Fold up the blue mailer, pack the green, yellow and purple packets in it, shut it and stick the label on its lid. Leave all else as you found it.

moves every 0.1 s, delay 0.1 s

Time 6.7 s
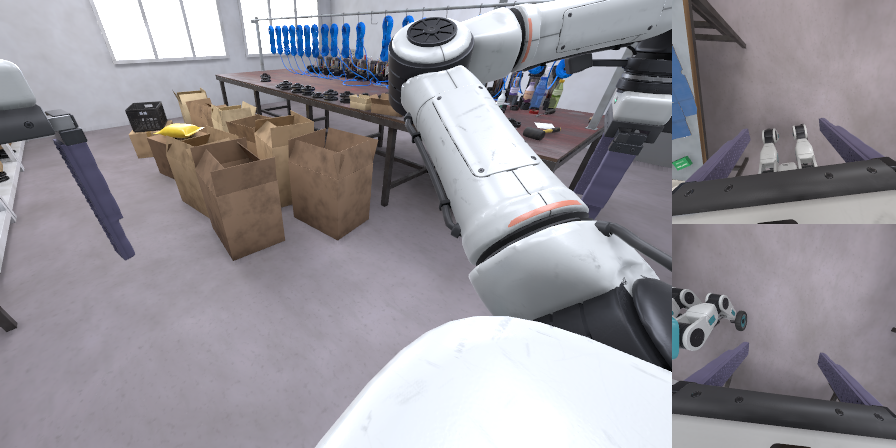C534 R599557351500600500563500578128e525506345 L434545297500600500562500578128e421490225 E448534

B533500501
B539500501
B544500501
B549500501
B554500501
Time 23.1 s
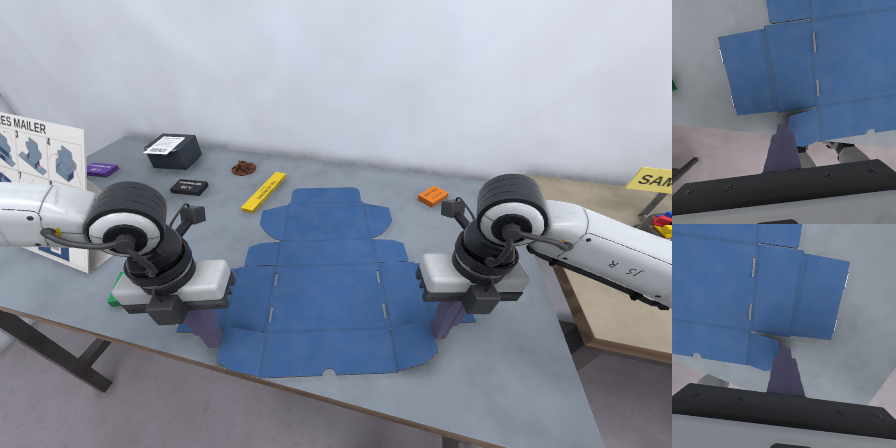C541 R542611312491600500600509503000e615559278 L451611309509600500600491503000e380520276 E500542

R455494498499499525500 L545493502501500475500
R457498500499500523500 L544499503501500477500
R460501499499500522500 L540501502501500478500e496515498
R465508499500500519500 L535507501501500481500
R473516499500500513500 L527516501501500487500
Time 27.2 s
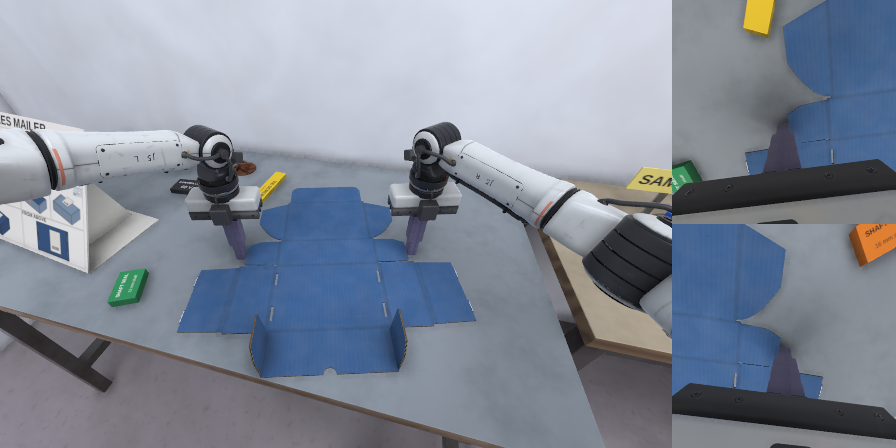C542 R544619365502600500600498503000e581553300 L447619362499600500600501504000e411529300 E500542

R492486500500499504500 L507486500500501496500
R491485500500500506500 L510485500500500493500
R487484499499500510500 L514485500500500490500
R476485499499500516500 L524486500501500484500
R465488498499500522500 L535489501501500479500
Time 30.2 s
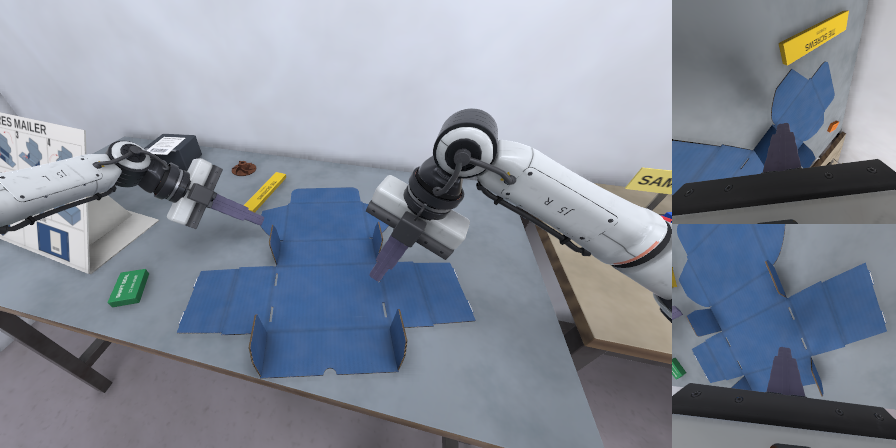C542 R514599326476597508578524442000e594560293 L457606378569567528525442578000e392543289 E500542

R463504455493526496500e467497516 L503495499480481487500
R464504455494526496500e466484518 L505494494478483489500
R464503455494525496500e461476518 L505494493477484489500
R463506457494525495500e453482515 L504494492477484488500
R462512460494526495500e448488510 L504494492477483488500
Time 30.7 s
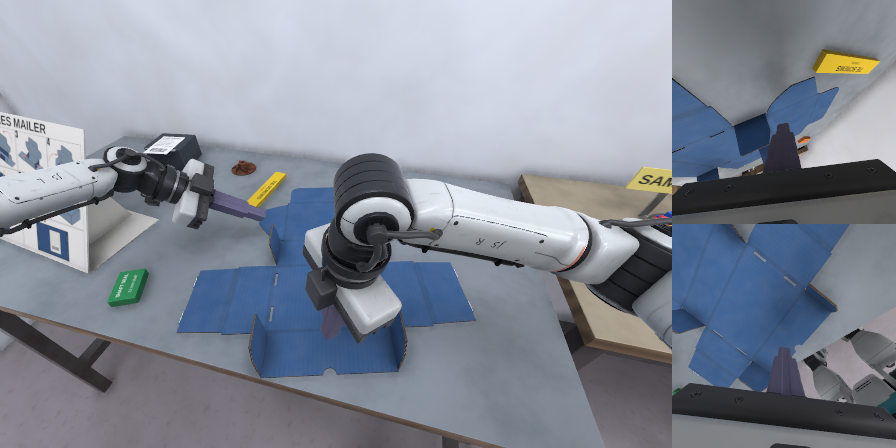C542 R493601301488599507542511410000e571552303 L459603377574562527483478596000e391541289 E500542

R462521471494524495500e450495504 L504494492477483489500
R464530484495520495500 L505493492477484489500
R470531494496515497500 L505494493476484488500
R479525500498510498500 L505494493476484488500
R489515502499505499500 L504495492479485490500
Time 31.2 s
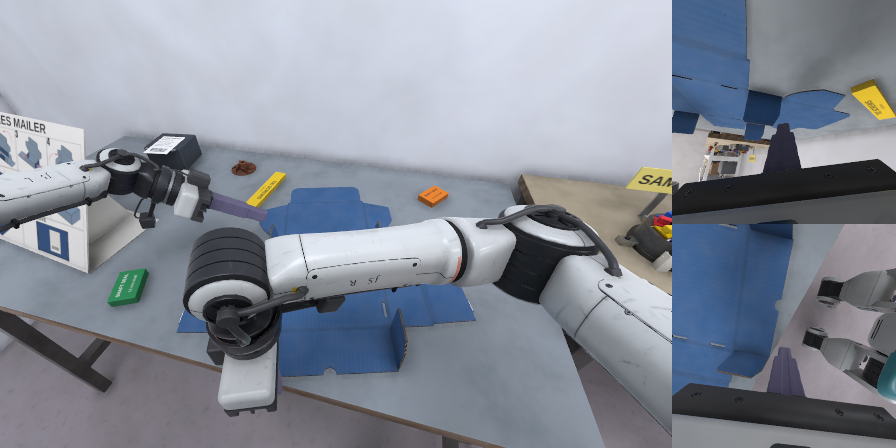C542 R475614290500600500507500400000e548554302 L461600373579557525453528584000e389539287 E500542

R496506501 L503495493482487491500
R499501500 L502497496489492494500
L501499499496497498500
L500500500
L500500500
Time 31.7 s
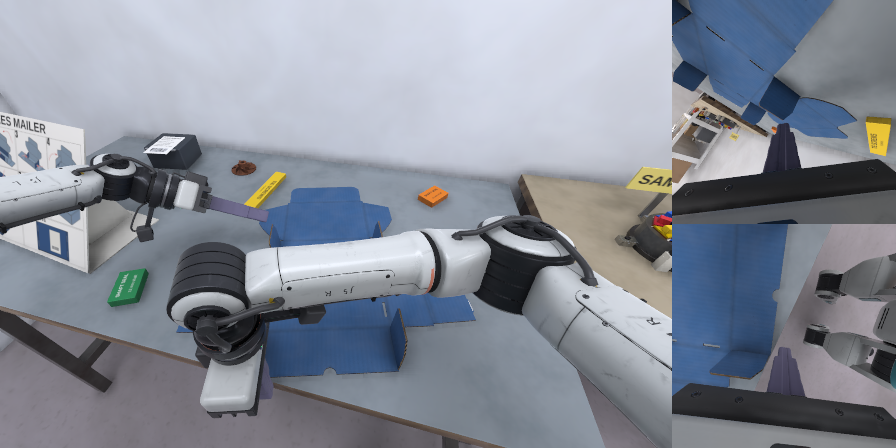C542 R473617291500600500504500400000e547555302 L462598371581554525445551567000e387538285 E500542

hold
L500499499498499499500
L501499499496498498500
L501499499497498498500
hold
hold
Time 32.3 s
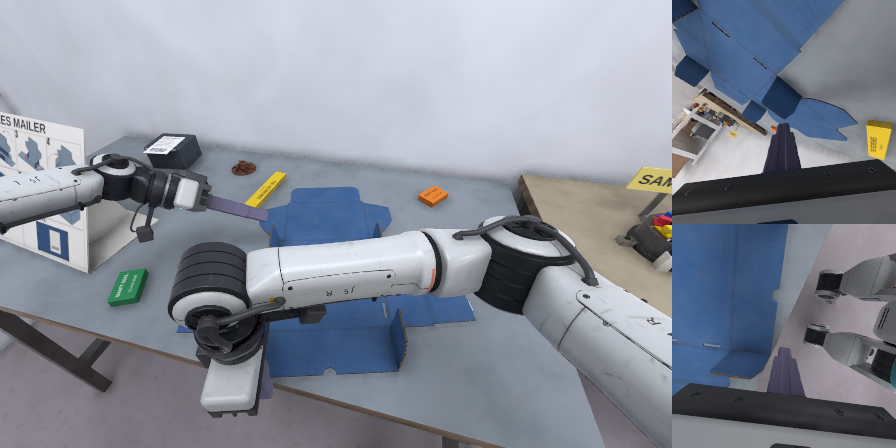C542 R473617291500600500504500400000e547555301 L463597370581553525445555563000e387538285 E500542

R499504502 L499500500500500500540
R499508503 L499500500500500500540
R499509503 L499500500500500500540
R500506504 L502502501500500500540
R500503504 L514510504500500500540e510503510
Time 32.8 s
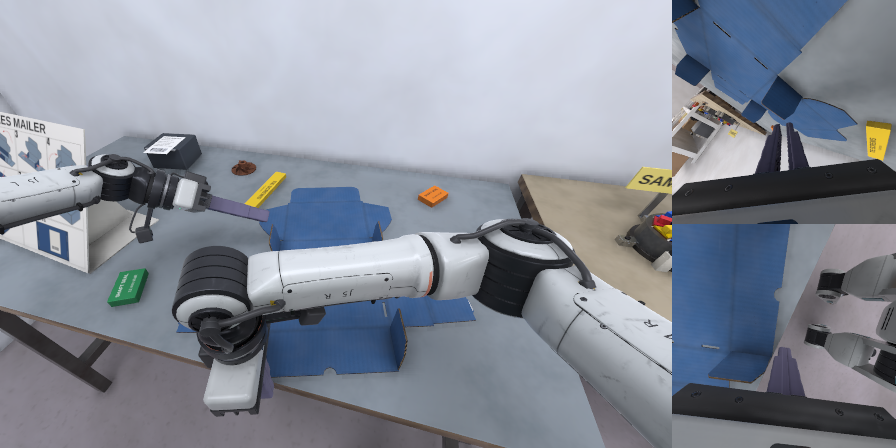C542 R473620292500600500504500400000e547556301 L462597370581553525445555563032e387538285 E500542

R500501504 L527517508
R500500504 L527517507
L520513503
L510507497
L503502492
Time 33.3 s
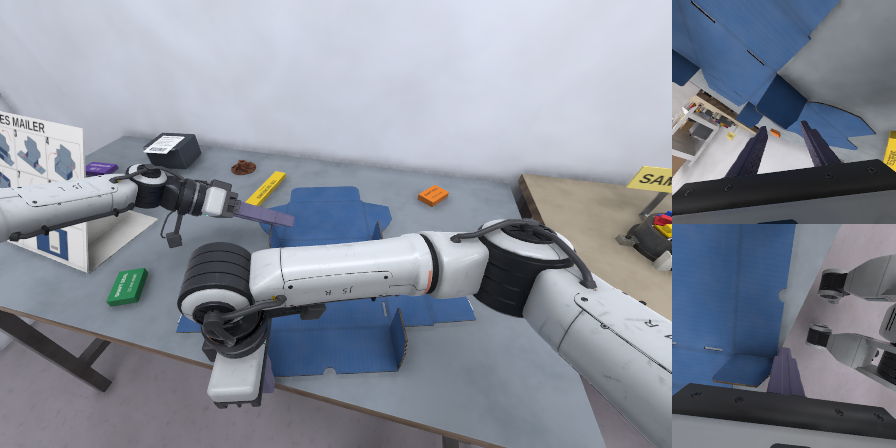C542 R473620294500600500504500400000e547556301 L474604372581553525445555563061e393542290 E500542

L500497489501501500500
L500494488503503500500
L501491487504505499500
L501490485504507499500
L501490481505508499500
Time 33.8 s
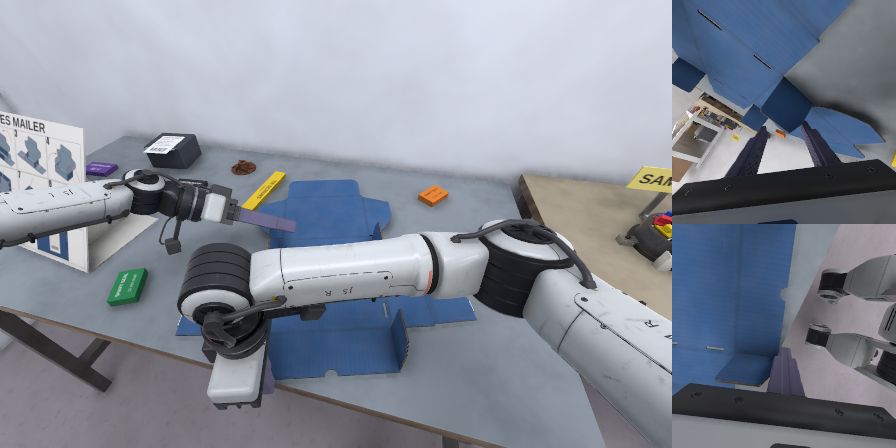C542 R473620293500600499504499400000e547556301 L474601367583551524448551569062e389540287 E500542

L501490477506509498500
L501491473506510498500
L501494471506511498500
L501497470506511497500e490502489
L501500470506510497500
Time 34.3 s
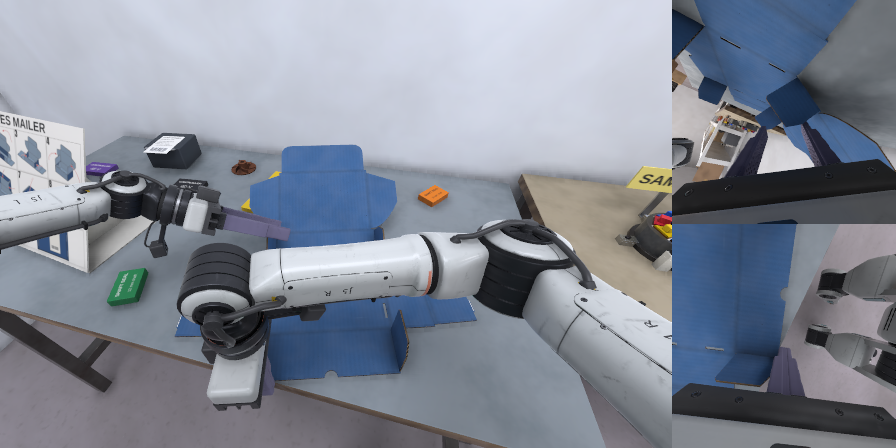C542 R473620293500600499504499400000e547556301 L474596355588546516463542583062e382541280 E500542

L501504470506510498500
L500507471506510498500
L499509475505509497500
L499511478504508498500
L500511482503506499500
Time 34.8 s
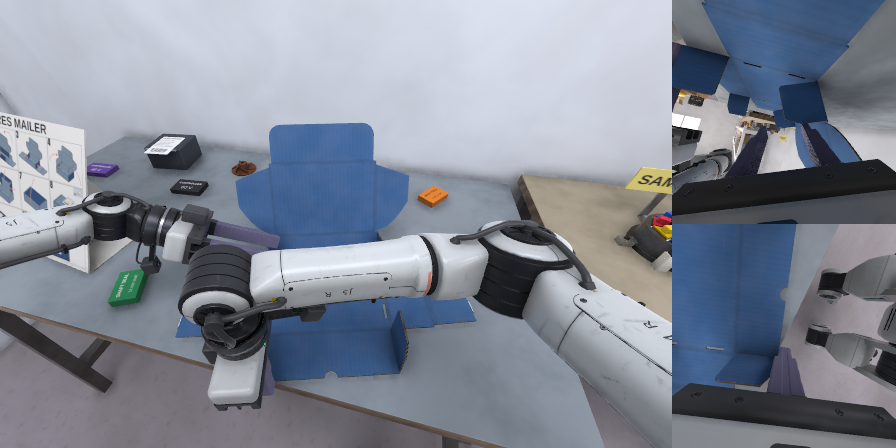C541 R473620293500600499504499400000e547556301 L473596342592539508479530593061e377545274 E500542

L500512486501504499500
L500514490499503500500
L500516493
L500515496
hold
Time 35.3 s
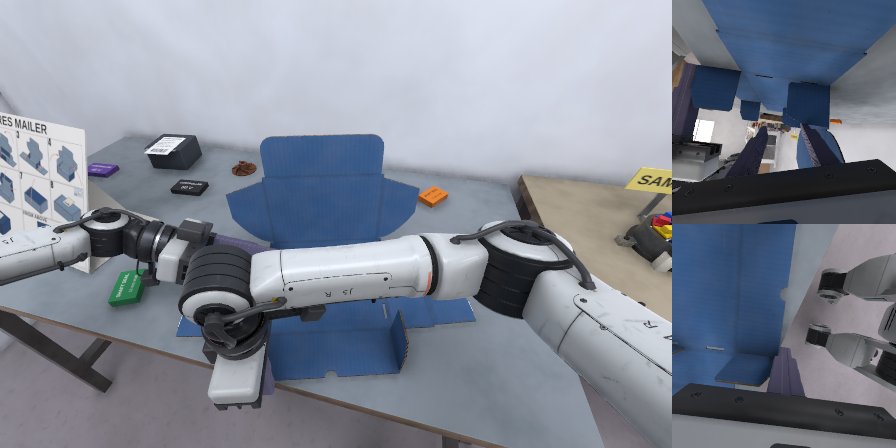C541 R473620294500600500504500400000e547556302 L474599336593537504485526595060e376547273 E500542

hold
hold
R501500502500499500500
R501500504
R500500505
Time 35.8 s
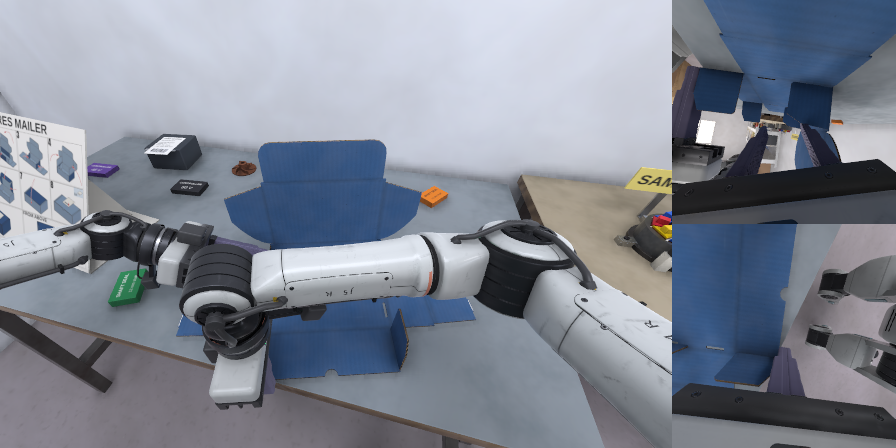C541 R473620294500600500505500400000e548556302 L474599336593537504485526595061e376547273 E500542

R500496505500500501500
R500492504501500502500
R500489505503500502500
R500486506505500503500
R499483509507500504500
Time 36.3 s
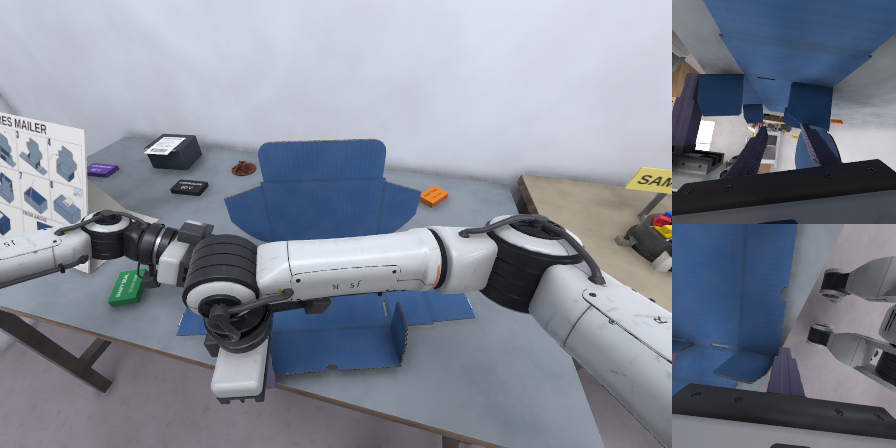C541 R473616295496600503506503400000e550554303 L474599336593537505485526595061e376547273 E500542

R499482511510500504500
R499482515514500505500
R499483517516500505500
R499485520515500504500
R499490520513499504500
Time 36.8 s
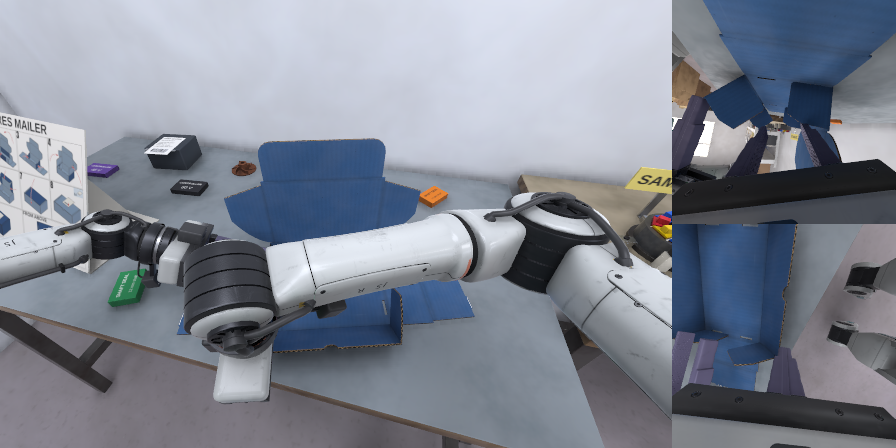C541 R473607301488596526505526404000e553548304 L474599336593537505485526595061e376547273 E500542

R499498518509499503500
R499505517503500502500
R499505518494500501500
R499501517487499501500 L498511498498500501500
R499499516486500502500 L498513497503502501500
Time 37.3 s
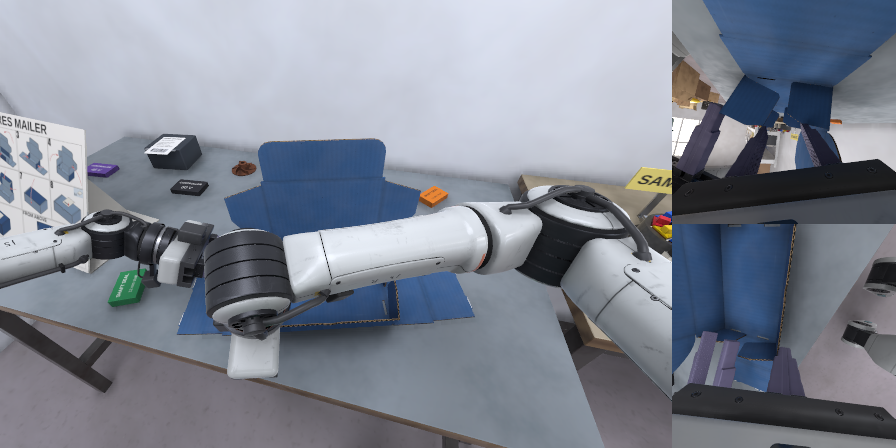C541 R472606309484596523505524403000e557548304 L474599336593536505485525596061e376547273 E500542

R500499514489500502500 L497514497508505502500
R500500509494500501500 L497515496510506503500
L497516497511505502500
L497516497509504502500
L497516498505504502500
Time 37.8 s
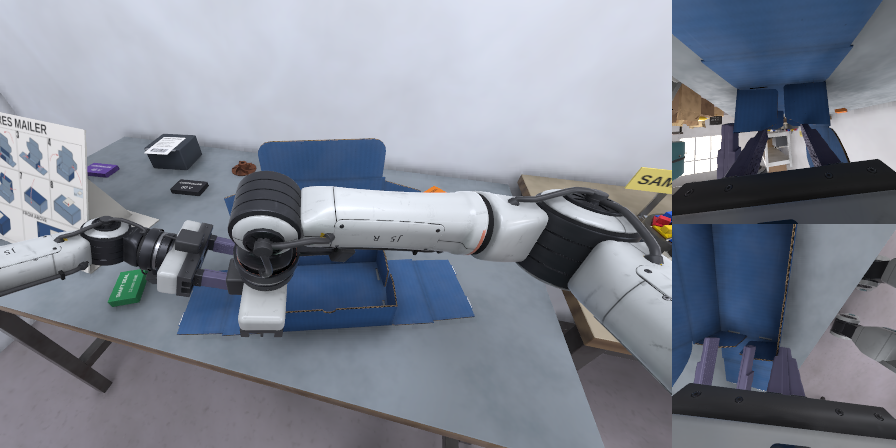C541 R472605312482597513505514401000e559548304 L473601335593536505493502600061e376550271 E500542

L497516497502503503500
L498516496500501503500
hold
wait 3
R499501502
hold
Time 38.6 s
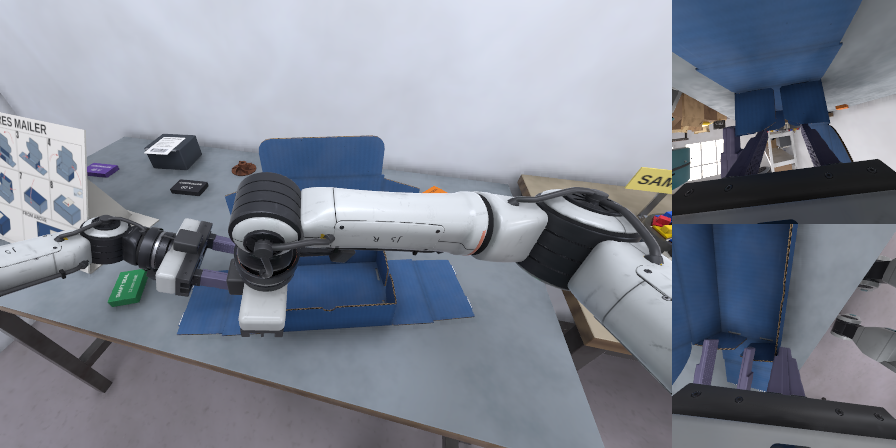C541 R472605312482597513505514401000e559548304 L473601336593536505495499600060e376550271 E500542

R500501501
hold
hold
R508499488499496500540 L499516498
R520498477498491499540 L499516500
R538498480500482496540 L499516501
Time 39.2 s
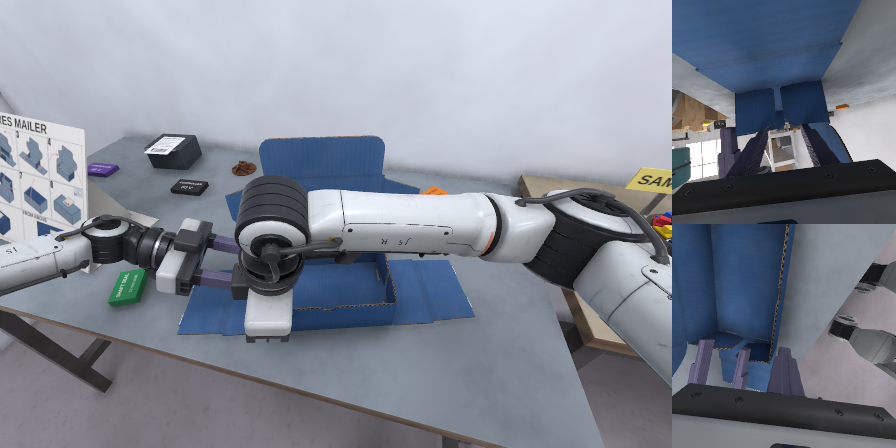C541 R476605307481598511512513402007e563549304 L473601336593536504496499600060e377550272 E500542

R554499488502474494539
R564500496502469493500
R568501502503467492500
R570502506503466492500
R571503509502466492500
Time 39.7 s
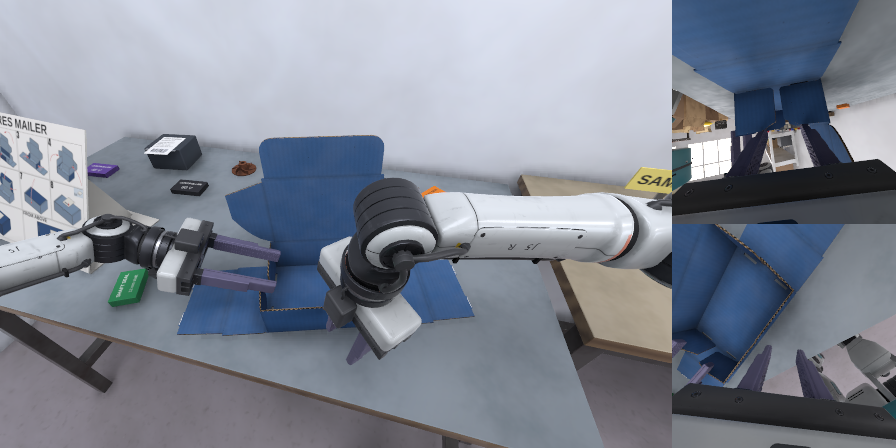C541 R511605305488599509565514425046e594545297 L473601336593536504497499600060e377551272 E500542

R570504512502466491500
R568505514502467491500
R565506519501470492500
R561508524500474493500
R553509529499479495500
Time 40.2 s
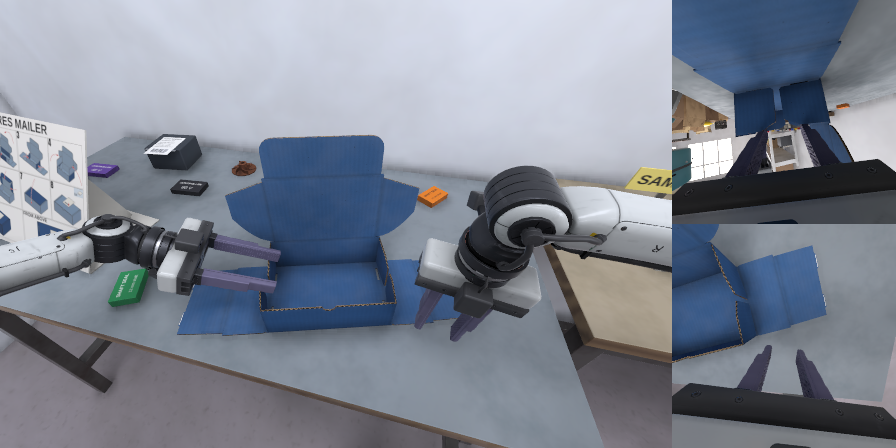C541 R547607313497600508597505475046e618542278 L473601336593536504497499600060e377551272 E500542

R546510532498483496500
R540510535498487497500
R535510537498490498500
R532511538498492498500
R529512537498493498500
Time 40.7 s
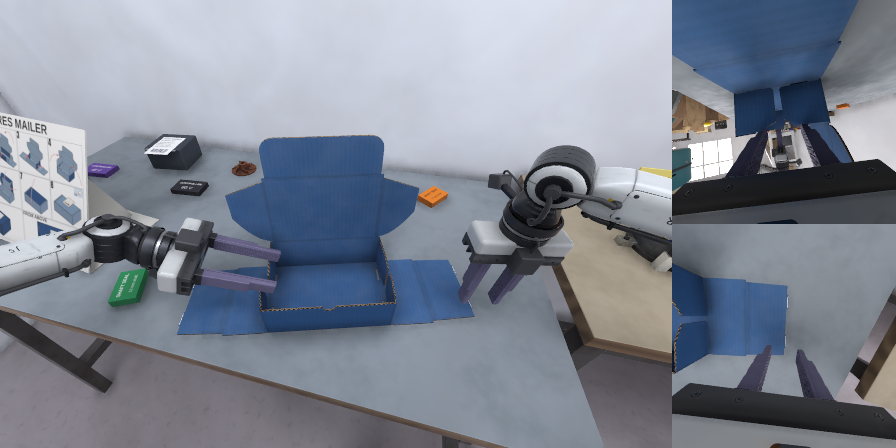C541 R570612332499600502600501499046e621543275 L473601336593536504496499600060e377551272 E500542

R522515532498494499500
R513518524499496499500
R501516513500498499500
R491512505
R492507502
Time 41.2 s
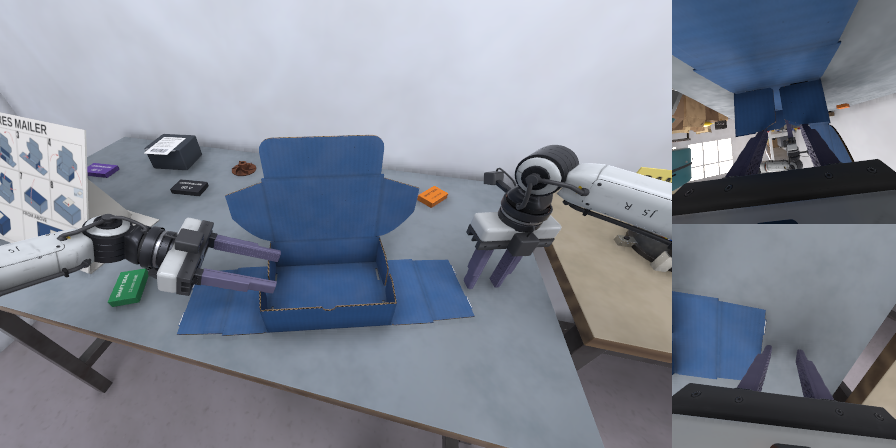C541 R575620342500600500600500506046e616545280 L473601336593536504496499600060e377550272 E500542

hold
hold
hold
R497501501
R494500500
R495497500
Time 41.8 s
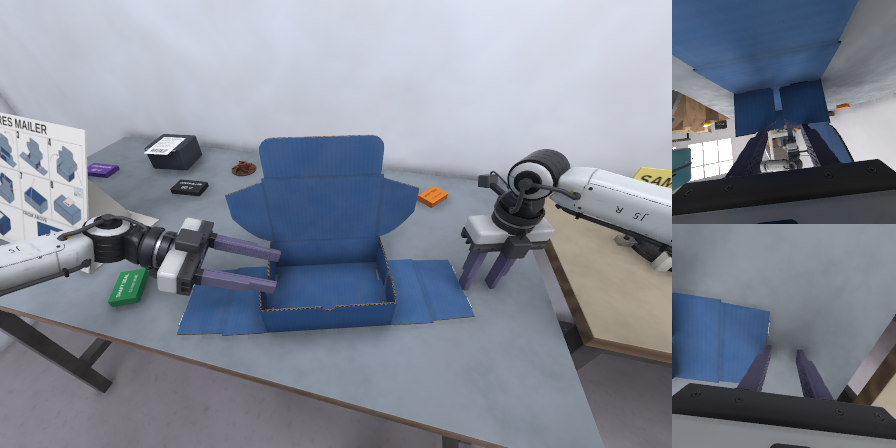C541 R574620342500600501600500506045e616546281 L473601336593536504497499600060e377551272 E500542

R495493500
R493488501499500503500
R491485501499500505500
R488484501499499508500
R485484501499499510500
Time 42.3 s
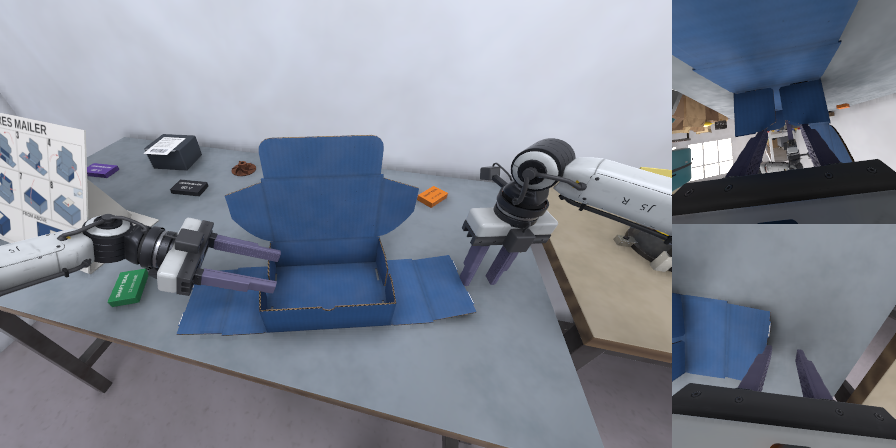C541 R572614341497600500600503505044e617544280 L473601336593536504496499600060e376551272 E500542

R482486500499500512500
R478488500499500514500
R476492500499500515500
R477497500499500515500
R480510500499500512500
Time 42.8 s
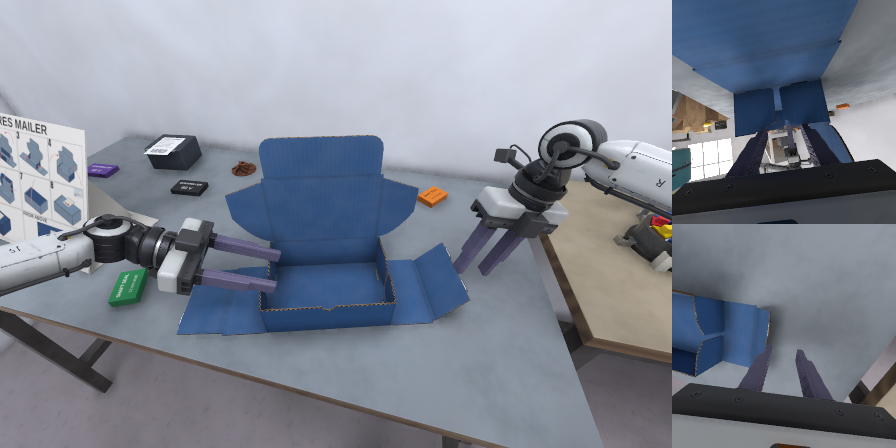C541 R564606341474597499596526505045e619544277 L473601336593536504496499600060e377551272 E500542

R484522500499500508500
R486526500499500506500e498509501
R488517501500500505500
R486498500500500505500
R482479500500500506500
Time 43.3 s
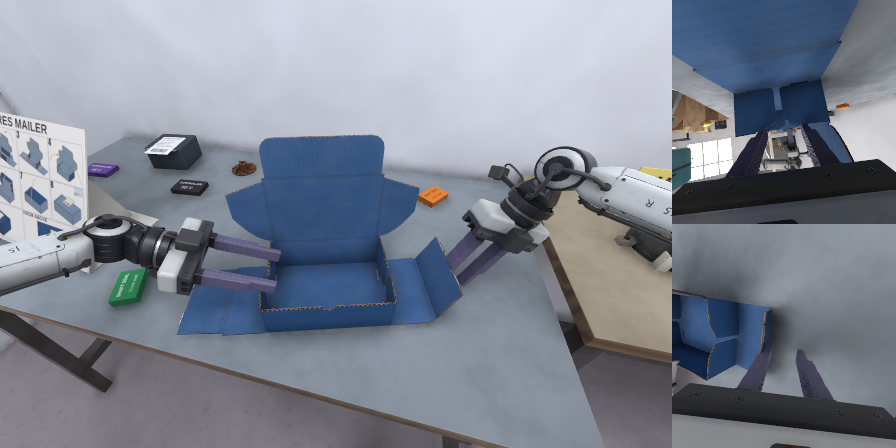C541 R557614341461592498592540505045e619548277 L473601336593536504496499600060e377550272 E500542

R475471499499500506500
R468472499499500505500
R462478499
R459483498
R459491498
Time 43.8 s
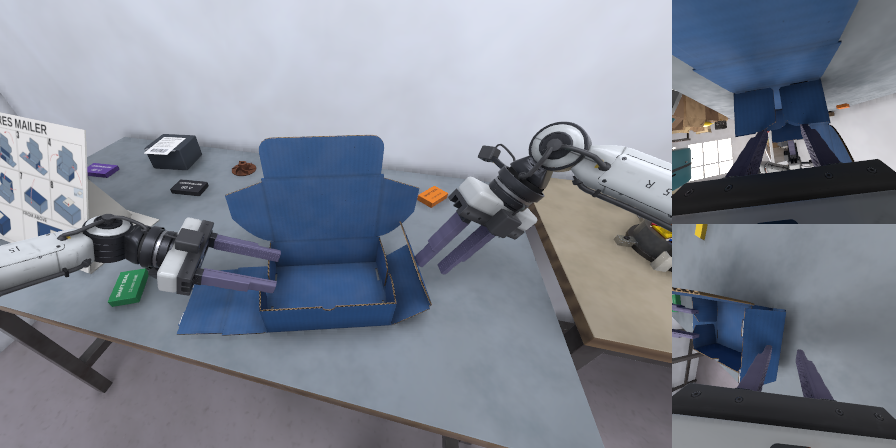C541 R540600340453588498588547505045e615546282 L473601336593536504496499600060e377551272 E500542

R462498499
R470504499500499498500
R477508500500499496500
R484514500500500493500e484496513
R491521500500500489500
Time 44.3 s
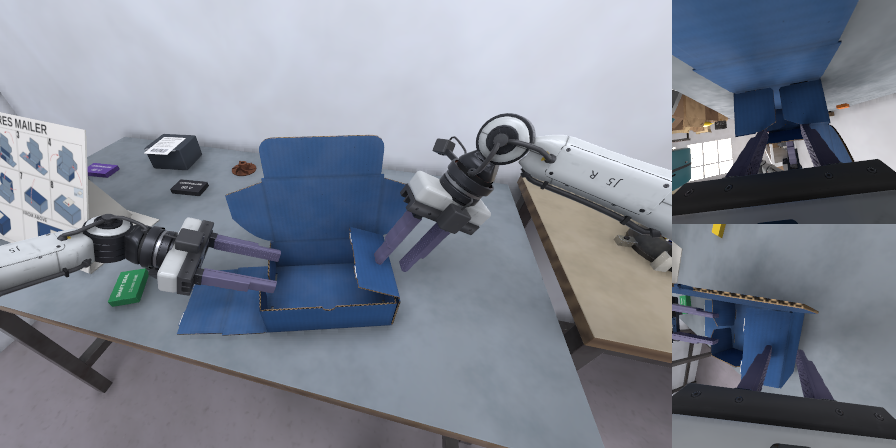C541 R524600339457590498590543505045e606545290 L473601336593536504496499600060e377550272 E500542

R493521500501500486500
R495520501501500483500
R497519501501500482500
R499518502501500483500
R500517502501500485500
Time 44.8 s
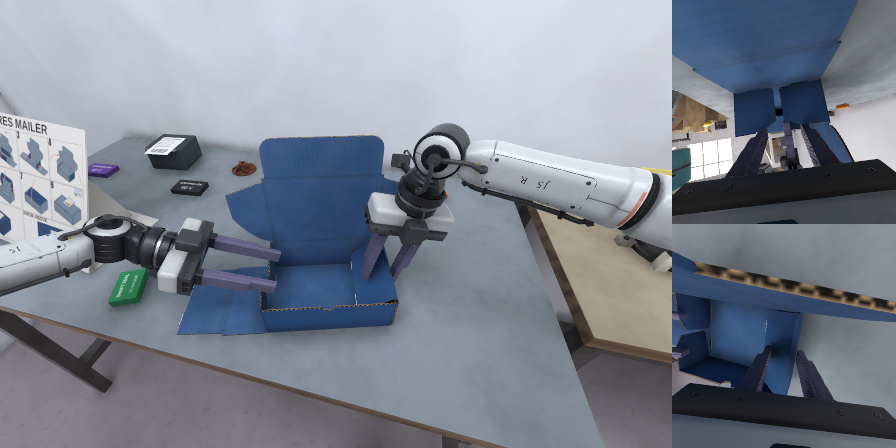C541 R520610338485599499599515506046e592542298 L473601336593536504496499600060e377551272 E500542

R501515502501500487500
R501509501500500492500
hold
R501502502
hold
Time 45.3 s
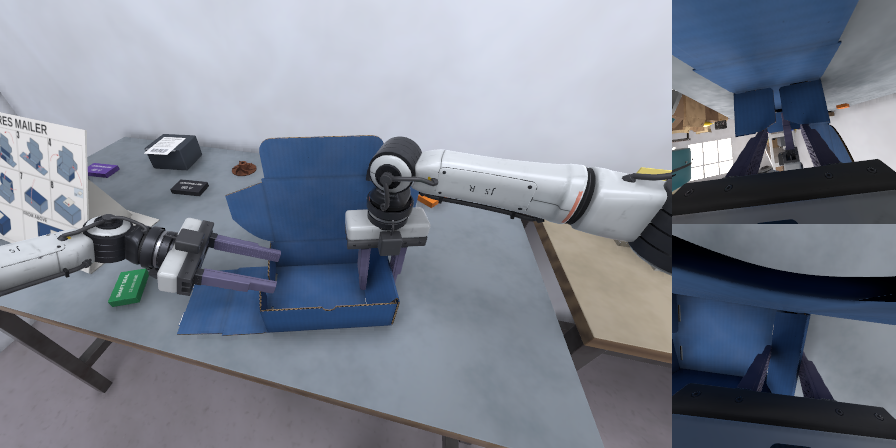C541 R521614338500600500600500506046e585542301 L473601336593536504496499600060e377551272 E500542

hold
R501501501500500500460
R502500501500500500460
R504500501500500499460
R506500502500500499463
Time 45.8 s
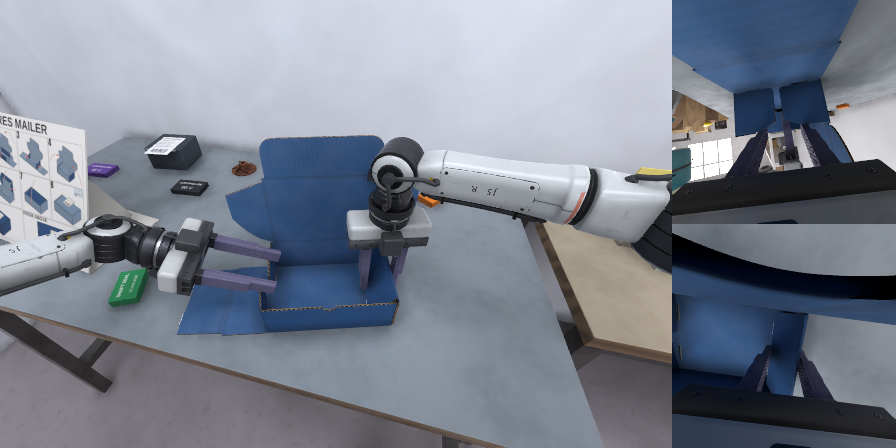C541 R522615339500600500600500506027e587542301 L473601336593536504496499600060e377551272 E500542

R501499501
R499499501
R500499501
hold
hold
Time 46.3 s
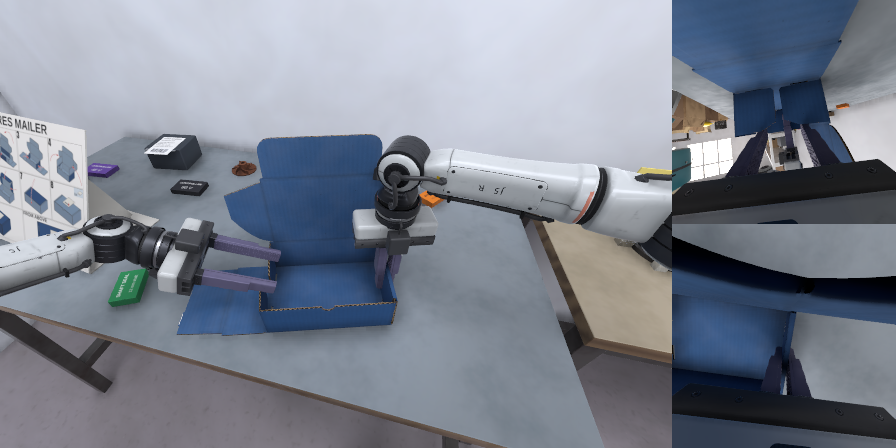C541 R524614339501600500600499506008e587541300 L473601336593536504496498600060e377551272 E500542

hold
hold
R499504501
R499508501
R499511501
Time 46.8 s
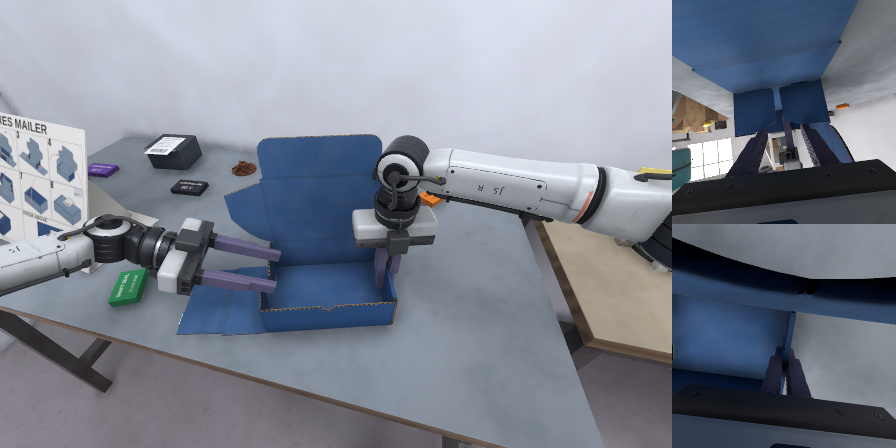C541 R524615339500600500600500506008e588542300 L473601336593536504496499600060e377551272 E500542

R499514501
R500517501
R500519501
R500520501
hold
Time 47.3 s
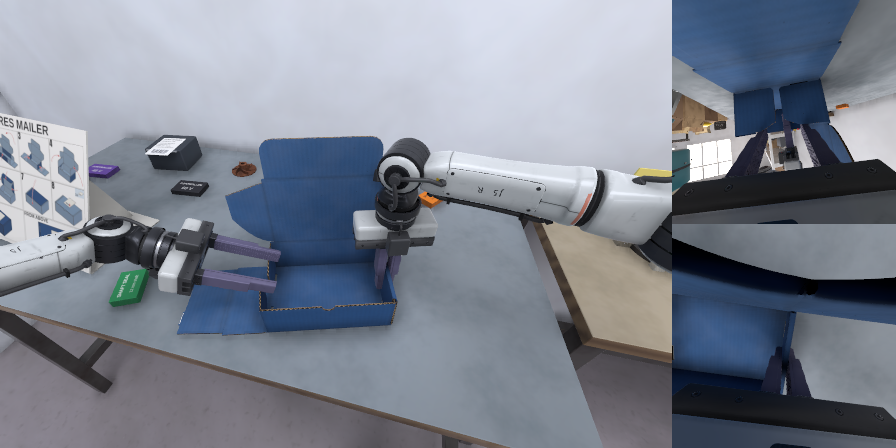C541 R524615339500600500600500506008e588542301 L473601337593536504496498600060e377551273 E500542

hold
R499517501 L501507499499500501500
R499515501 L505499498e498494499
R500512501 L510488496500499501500e496489498
R500510501 L516478495500496501500
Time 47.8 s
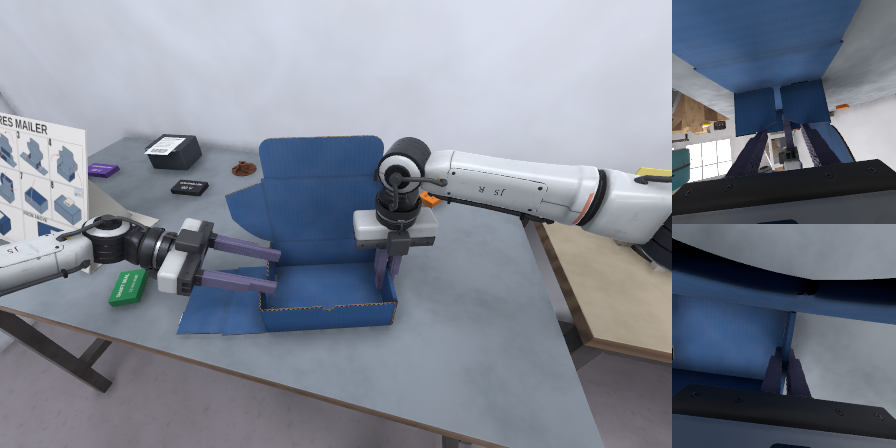C541 R524615339500600500600500506008e588542300 L474600335593536504496499600061e376548272 E500542

L527485493498489506500
L539495492496482510500
L536497492497483508500
L528497494498487505500
L524498496498489505500
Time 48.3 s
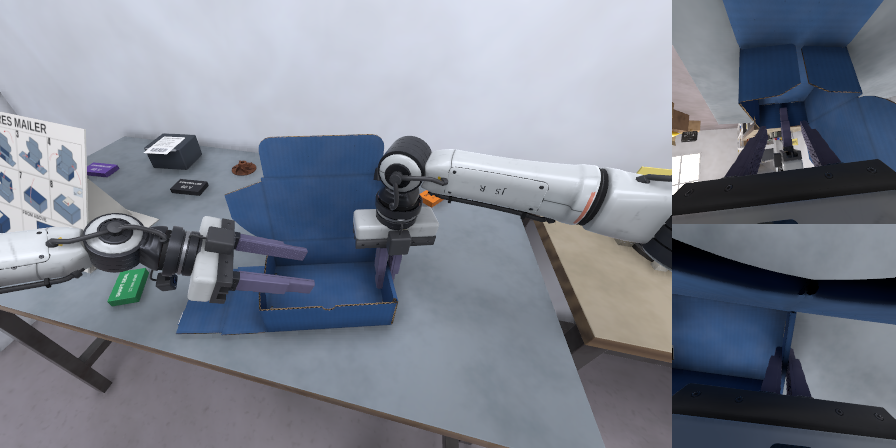C541 R524614339500600500600500506008e588542300 L491593330584548525472500596061e378532276 E500542

R500509501 L523499496498489505500
L519500497498489505500
L514501500498490505500e549450518
L507502501499494504500e528475509
Le510492503
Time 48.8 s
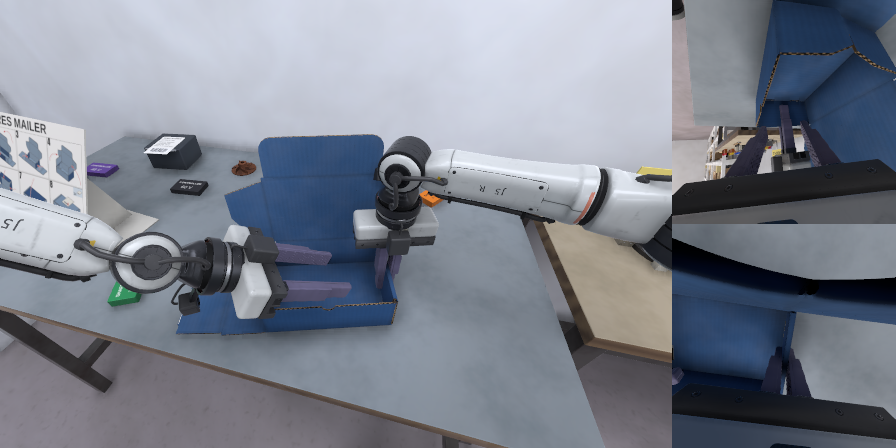C541 R524615339500600500600500506008e588542300 L502593328574555538454500589061e400503287 E500542

hold
hold
hold
hold
L500502502
hold
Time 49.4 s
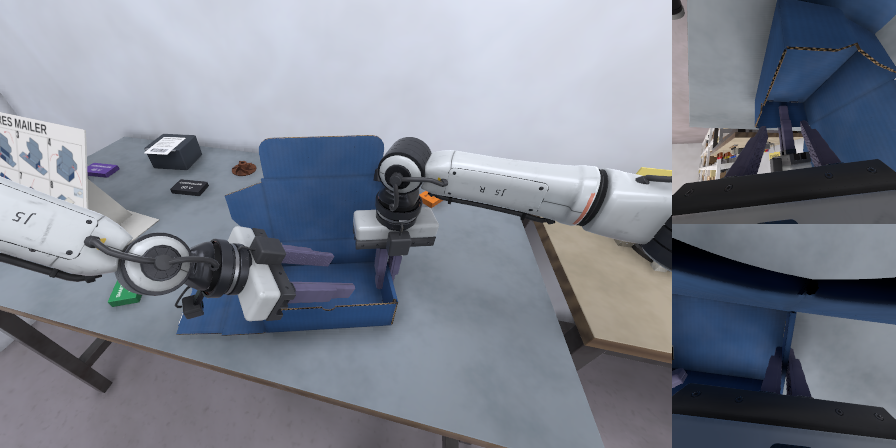C541 R524615339500600500600500506008e588542300 L502593328573556538454499589061e401503287 E500542

hold
hold
R500509501500500500506 L500501501500500500496
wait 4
L500501501499500500496
hold
